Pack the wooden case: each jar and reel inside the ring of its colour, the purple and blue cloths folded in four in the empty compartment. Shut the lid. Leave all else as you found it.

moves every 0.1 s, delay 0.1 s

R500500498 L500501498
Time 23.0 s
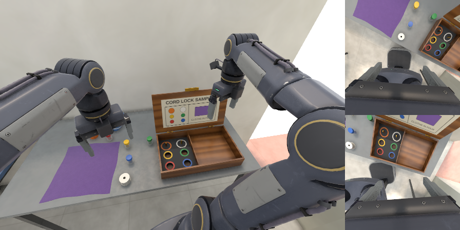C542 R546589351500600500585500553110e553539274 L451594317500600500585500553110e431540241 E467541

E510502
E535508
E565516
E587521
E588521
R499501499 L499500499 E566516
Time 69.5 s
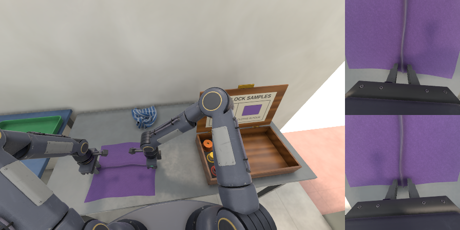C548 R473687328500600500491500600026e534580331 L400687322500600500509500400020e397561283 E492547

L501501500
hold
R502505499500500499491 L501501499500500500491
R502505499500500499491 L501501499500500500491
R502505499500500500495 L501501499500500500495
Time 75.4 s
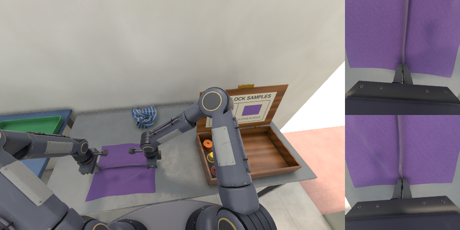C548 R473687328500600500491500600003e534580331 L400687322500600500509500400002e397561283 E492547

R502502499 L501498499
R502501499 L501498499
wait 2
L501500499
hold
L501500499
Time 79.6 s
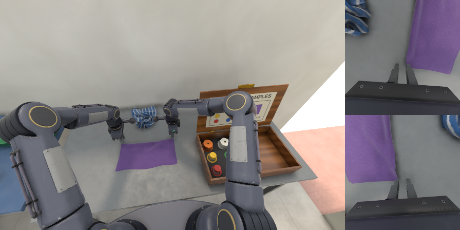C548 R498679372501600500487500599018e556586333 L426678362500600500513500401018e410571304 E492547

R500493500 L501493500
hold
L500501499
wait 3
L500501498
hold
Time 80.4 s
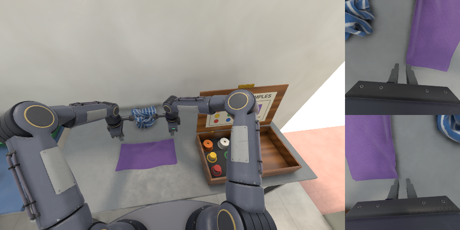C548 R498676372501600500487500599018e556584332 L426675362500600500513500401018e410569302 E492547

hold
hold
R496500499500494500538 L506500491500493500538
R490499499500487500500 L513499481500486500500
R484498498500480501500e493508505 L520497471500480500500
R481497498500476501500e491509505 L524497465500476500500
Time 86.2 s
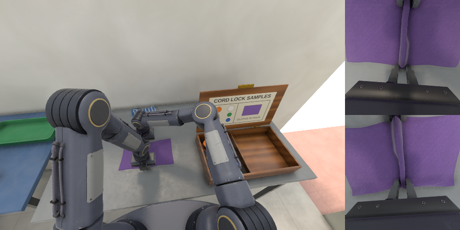C548 R460687359500600500400500491018e530602338 L464687323500600500600500509019e450556300 E492547

R501503499500500500495 L500503499500500500494
R501503499500500500495 L500503499500500500494
L500503498499500500495
L500503498499500500495
hold
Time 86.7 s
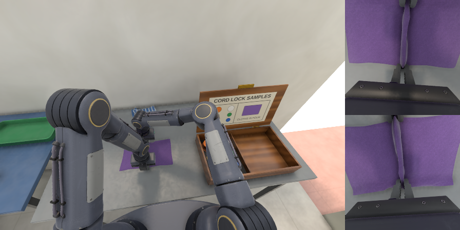C548 R460687359500600500400500491009e530602338 L464687323500600500600500509009e450556300 E492547

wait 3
L500502498
R501501499 L500501498
R501500499 L500500499
R501500499 L501499499
R501500499 L501499499
hold
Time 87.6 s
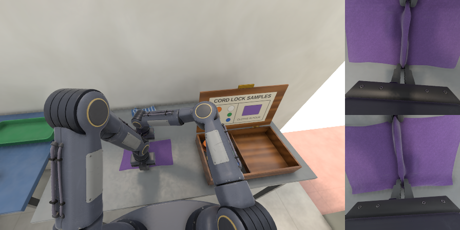C548 R460687359500600500400500491008e531601337 L464687323500600500600500509008e449555300 E492547

hold
hold
R502489499500501500500 L500488499500501500500
R503475499500502500500 L499474499500502500500
R503458499500504500500e508479496 L498459499501504500500
R503450498500505500500e509477495 L497450500500505500500
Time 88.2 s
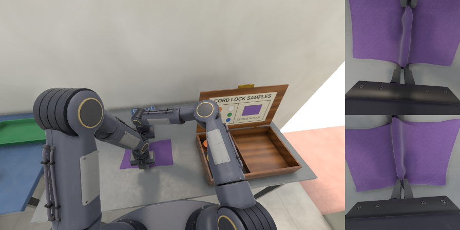C548 R461682358500600500400500492003e532598337 L464682322500600500600500507008e447552295 E492547

R506447498500505500500 L498446501500505500500
R510447497500506500500 L499445502500506500500
R515454495500511500500 L501453501500511501500
R520458495500516500500 L502459502500516500500
R525464494499521500500 L503466502499521500500
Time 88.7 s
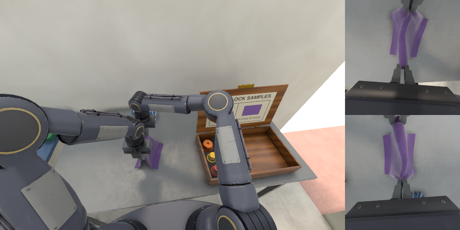C548 R465656358500600500400500504003e538584333 L463655323500600500600500495008e435541276 E492547

R528468492499524500500 L504469502500524500500
R531470491500525500500e528476486 L506471502500525500500
R533470491500526500500 L507471503500525500500
R535471492499526500500 L509473504500526500500
R536474492499525499500 L512476504500526501500
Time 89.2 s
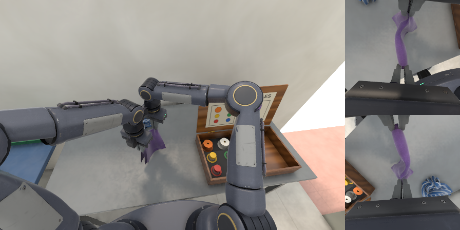C548 R479638354499600500410499544003e552570326 L465638325500600500589500455009e430539268 E492547

R538478493500524499500 L516479505500524501500
R541481494501523500500 L521481506501522500500
R547485496502518501500 L529485508502518501500
R553489497503514501500e538484465 L538488510503514501500
R556494499503512502500 L545493512504512502500
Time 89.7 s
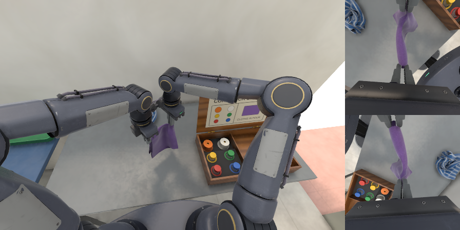C548 R500627351499600502435498576003e568559312 L474627328499600501564501423009e431539270 E492547

R557497500503511502500 L549497513504512502500
R556499501503511501500 L550499512504511501500
R556500501503511501500 L551500512504511501500
R556500500504511501500 L550500513504511501500
R557499500504511501500 L550500513504512501500
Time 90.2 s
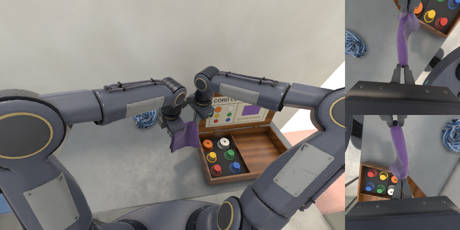C548 R528625351497600508453492588003e582551291 L498624335497600508547508412009e445542280 E492547

R556499500504511501500 L549499512504511501500
R556499501503512502500 L550499512504511501500
R555500501503512502500 L550500513504511501500
R555500501503511501500 L550500513504511501500
R554499500504511501500 L548500512504511501500
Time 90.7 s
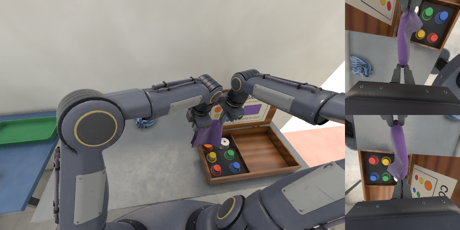C548 R557624352496599515472485595003e583544272 L525624342497599514528515405009e464550289 E492547

R548499500504510501500 L543499510504510501500
R537499500503508500500 L533500508503508501500
R524500500501505500500 L521500505503505500500
R511500500 L509500502
hold
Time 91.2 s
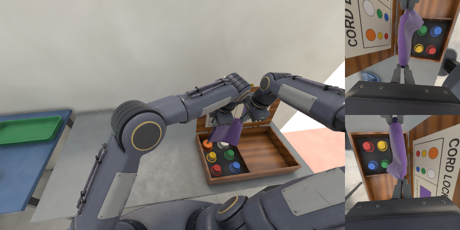C548 R579624352497598520487480597003e580542266 L544623347497598520513520403009e480560293 E492547

L499501499500500500500
hold
hold
hold
hold
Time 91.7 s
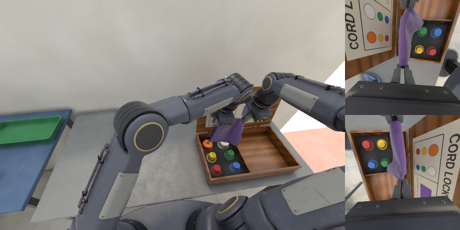C548 R580624352497598520487480597003e580542266 L545623347497598521512521403009e481560293 E492547

R498500498 L498500498
R497500498
L498500499
hold
hold
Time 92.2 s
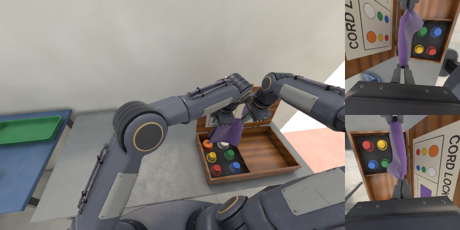C548 R580624352497598520487480597003e580542266 L545623347497598521513521403009e481560293 E492547

hold
R499500498
B500496500
B500485500
B500471500
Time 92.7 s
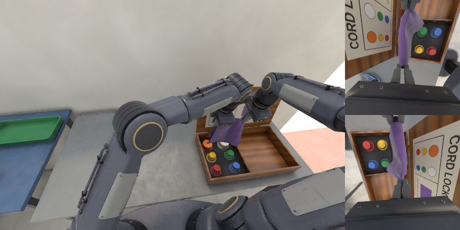C548 R580623352497598520487480597003e580542266 L545623347498598521513521403009e481560293 E492547

B500457500
B501447500
B501439500
B501436500
B500437500
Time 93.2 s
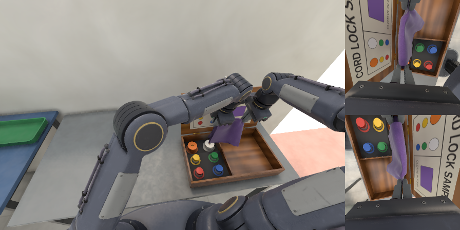C548 R580624352497598520487480597003e577542265 L545623347497598521513521403009e478560292 E492547

B500444499
B500453499
B500464500
B500478500
hold
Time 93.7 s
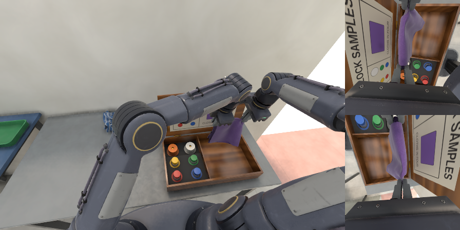C548 R579624352497598520487480597003e578542265 L544623347497598521513521403009e478560292 E492547

hold
hold
hold
hold
hold
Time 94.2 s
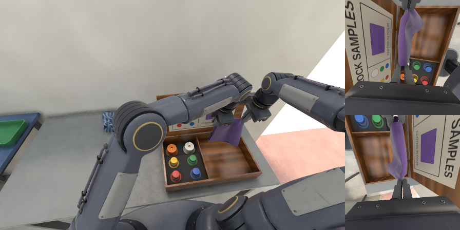C548 R580624352497598520487480597003e580542266 L545623347497598521513521403009e480560293 E492547

hold
hold
hold
hold
hold
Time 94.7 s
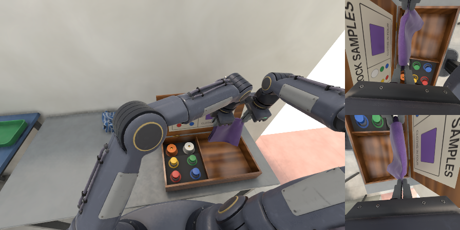C548 R580624352497598520487480597003e580542266 L545623347497598521513521403009e481560293 E492547

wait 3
R499511503 L499512503
R499524507 L498524508
R499537512 L498538513
R499544512 L498545513
R499549501499500499500 L499551501498500500500
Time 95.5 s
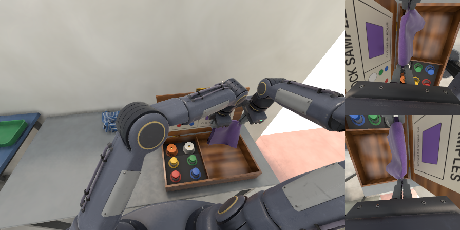C548 R580632355497598520487480597003e585545271 L545631350497598520513521403009e482563295 E492547

R501549487497500499500 L501549487496500499500
R502544474496501499500 L502544474496500499500
R504541467495500499500 L503541467495500499500
R504539463495500499500 L504539463495500499500
R505538463495500499500 L504538463495500499500
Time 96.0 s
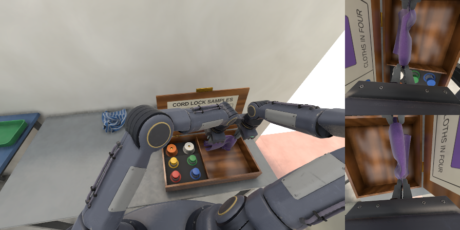C548 R581656348498599514487486598003e591551278 L546656344498599514513515402009e484568298 E492547

R504536464495500499500 L504537464495500499500
R504535466495500499500e510510505 L504535465494500499500
R504534467495500499500 L504533466494500499500
R504533467494500499500 L504533467495500499500
R502526473495500499500 L503527473496500499500
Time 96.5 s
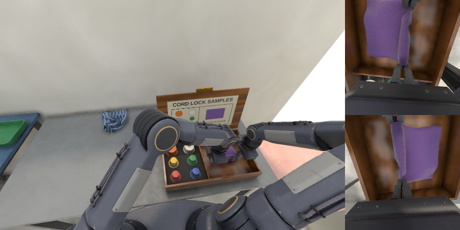C548 R583675330499600505487495599003e595555280 L548674326499600505513505401009e488572299 E492547

R501520479497500500515 L502521480497500499510
R500512488 L500511489
L500505495499500500500
R500502498
L499500499500500500497
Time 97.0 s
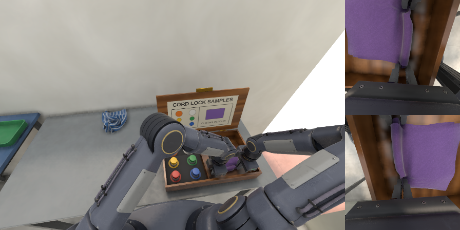C548 R584683322500600501487499599007e598558283 L549683317500600500513500401019e491575299 E492547

L499500499
L499500499
R499500500500500499500 L499501499500500500496
hold
L499500499500500500503
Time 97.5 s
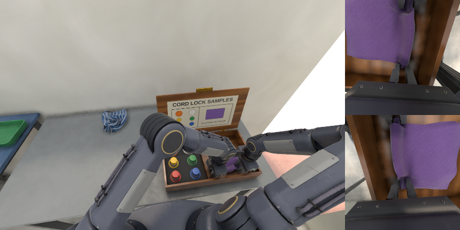C548 R584683322500600500487500599018e598558283 L549683317500600500513500401015e491575299 E492547

R500500497 L500499498
R501496491 L501495491
R501488485 L501488485
R500470488 L501471487
R499455494500500500532 L499455495500500500532
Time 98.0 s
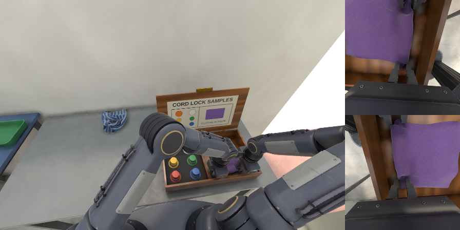C548 R584681319500600500487500599018e596556280 L549681314500600500513500401018e491573297 E492547

R497450499500501500500 L495451500
R495454500500503501500 L491455502500497500500
R493467501500509502500 L484467503500490500500
R492477502500516503500 L477475506500484500500
R490482502500520503500 L471482507500481500500
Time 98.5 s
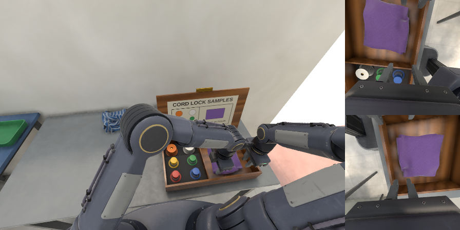C548 R583659318499600501493499600029e582543265 L546659314500600500519500402050e482561292 E492547

R489483502500520503500 L468484508500480500500
R488484502501520503500 L467484508500480500500
R487485502501520503500 L467484508500480500500
R487486502500520503500 L468485507500480500500
R485488502500519503500 L466487508500480500500
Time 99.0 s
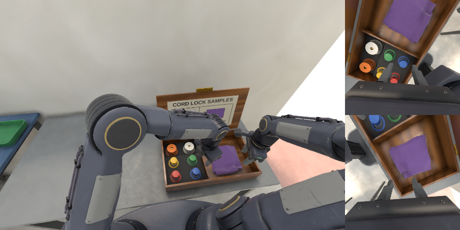C548 R578650320495600503528499596050e574539261 L531650319501600500551500414050e470552289 E492547

R479490504501518502500 L461491511501482499500
R472492505501516501500 L454495514503484499500
R465495506501515501500 L448499516505485498500
R461498507501515501500 L445502517506485498500
R459500508501516501500 L445504517506485498500
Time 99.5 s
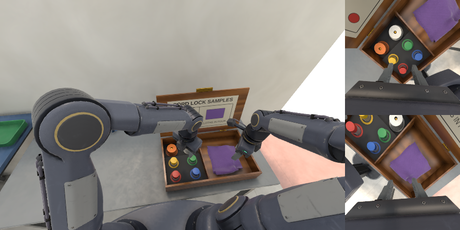C548 R566645323493600506556500583050e571538258 L510646326502600504576501435050e456545284 E492547

R458501508501516501500 L444504518506484498500
R458501507501516501500 L443504518506484497500
R459501507501516501500 L444504517506485497500
R459501507501516501500e518511527 L443504517506485498500
R459500508501516501500 L444503517506485498500
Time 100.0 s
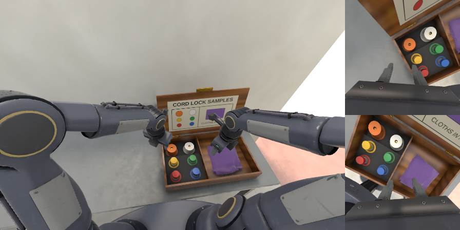C548 R546645327494599509577499564050e577540265 L482647335505599515591502458050e441541278 E492547

R460500508501516501500 L444503518506484498500
R460501508501516501500 L445503517506485498500
R461501507501516501500 L446503517506485498500
R463501507501515501500 L449503516506486497500
R472501504501511501500 L461503512504489498500
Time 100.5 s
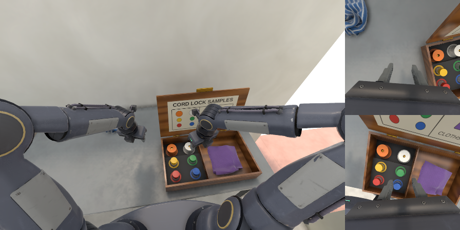C548 R525645332495599512591499541050e581547283 L453649345503596526599501484050e431541274 E492547

R482501502500508501500 L474502507503493499500
R492500500 L489500503
L496500500
R500501499
hold
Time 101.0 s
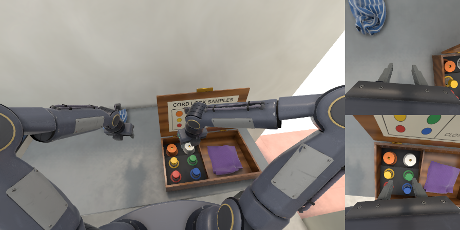C548 R517645333496599513595500530050e578548291 L441649349502595531600500495050e427541274 E492547

hold
hold
R501501500 L501501499
L502501500
hold
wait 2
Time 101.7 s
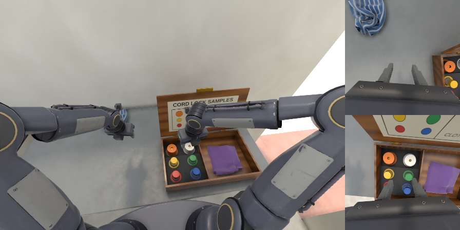C548 R517645333496599513595500530050e578548291 L442649349502595531600500495050e428541274 E492547

hold
B500506500
B500517500
B500530500
B500541500
B500551500
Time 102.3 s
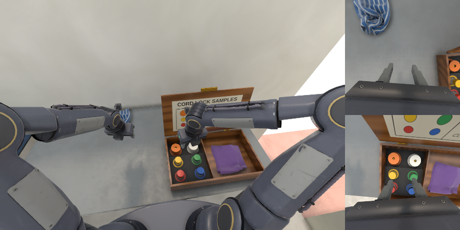C548 R516645333496599513595500530050e579548291 L441649349501595531600500495050e429541275 E492547

B500559501
B500564501
B500568501
B500569500
R500501499 B500566500
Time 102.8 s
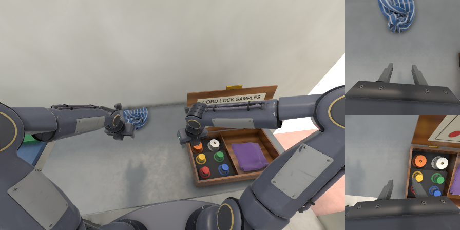C548 R517645333496599513595500530050e581548291 L442649349502595531600500495050e431541275 E492547

B500562500
B500554501
B500547501
B500536500
B500524500
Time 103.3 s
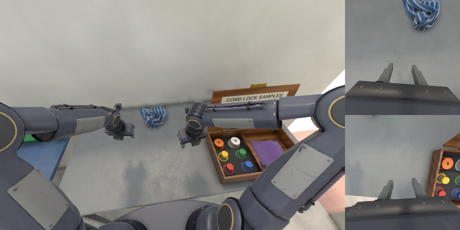C548 R518645333496599513595500530050e581548291 L442650349502595531600499495050e431541275 E492547

L503500499 B500512500
hold
hold
hold
hold
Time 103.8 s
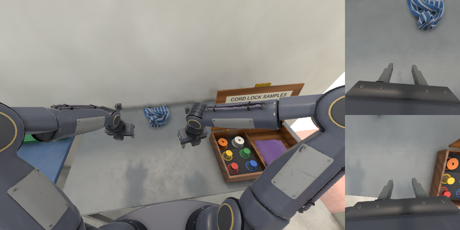C548 R517645333496599513595500530050e578548291 L442649349502595531600500495050e427541274 E492547

R497503507501500500500 L499502505501500500500
R495506517503500501500 L499503512502500500500
R491510532506500502500 L499506523503500500500
R487512542508499503500 L499508531505500500500
R484514550509499503500 L499509537506500500500
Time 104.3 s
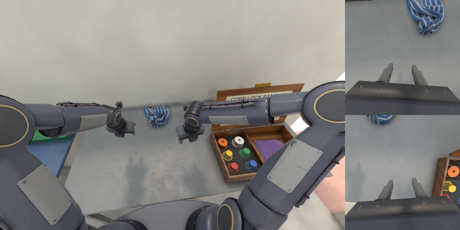C548 R515647343494598518595500530050e577551296 L442651356502594534600500495050e428543278 E492547

R484514553509500503500e491521534 L499508538506500500500
R484514554509500503500e490522532 L498508539506500499500
R484514553510499503500e489522529 L498508538506500499500
R484514553510499503500 L498508538506500500500
R484514553510499503500 L499508539506500500500
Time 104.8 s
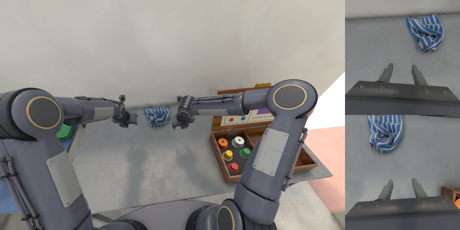C548 R507655370489594533595500532050e572561312 L441655376503590543600500495050e430550291 E492547

R484515554510500503500 L498509539506500500500
R484514553510500503500 L498508538506500500500
R484513554510499504500e485529524 L498508538507500500500
R484513554510499504500e485532523 L499508539507500500500
R485514553510500503500e483532521 L499508538506500500500
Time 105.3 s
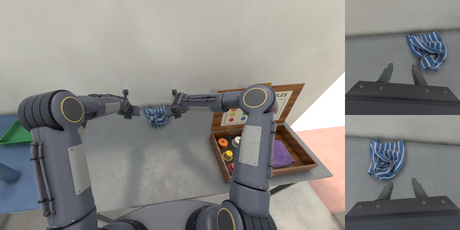C548 R499662398483587547595500533050e564574325 L440659396503585552600500495050e431560303 E492547

R484514553510500503500 L498508538506500500500
R484512551510499503500 L498508536506500499500
R487511545509499503500 L499507532506499499500
R490508534507500502500 L499504524
R495505521504500502500 L500503514503500500500
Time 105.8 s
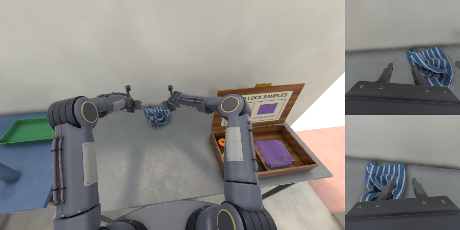C548 R491669423479578559594500533050e554591335 L440663415503580560600500496050e431573313 E492547

R497501510503500501500 L500501506
hold
hold
hold
R498509505
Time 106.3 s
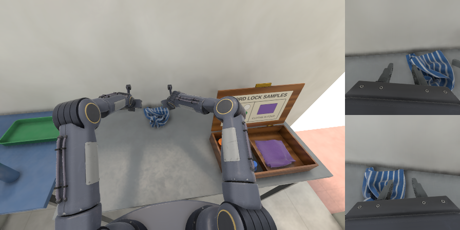C548 R490669427479575562594499533050e551595337 L440663418503579562600500495050e432576315 E492547

R495518512
R493526517
R493526518
R494525517
R495520514 L500500499
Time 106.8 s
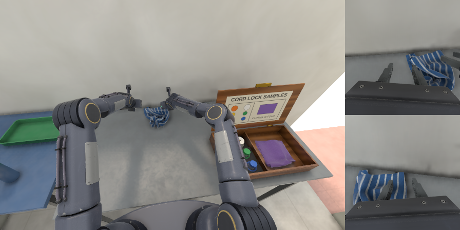C548 R488680435478576562594500533050e545606339 L440664417503579562600500495050e432576315 E492547

R497514509
R498508505
R499505503
R499504502
hold
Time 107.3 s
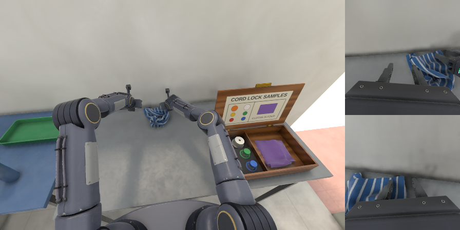C548 R486685439479575562594499533050e539616340 L440663418503579562600500495050e432576315 E492547

R500501499
hold
R500501499500500500483
hold
hold
hold
